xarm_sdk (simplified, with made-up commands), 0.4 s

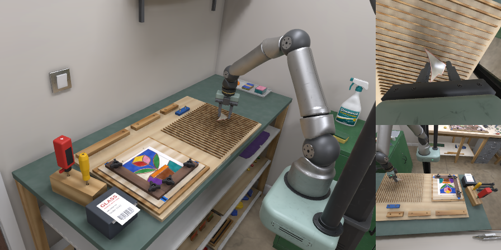R 525 -231 89, 0 0 -100, -93 -36 0, 40. Base. Camera -21 928 762, 47 -72 -51, -80 -59 8
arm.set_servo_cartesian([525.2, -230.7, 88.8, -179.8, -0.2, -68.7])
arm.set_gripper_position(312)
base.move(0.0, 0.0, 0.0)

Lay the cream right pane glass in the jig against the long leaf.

arm.set_servo_cartesian([538.0, -113.6, 90.8, -179.9, 0.1, -61.7])
arm.set_gripper_position(234)
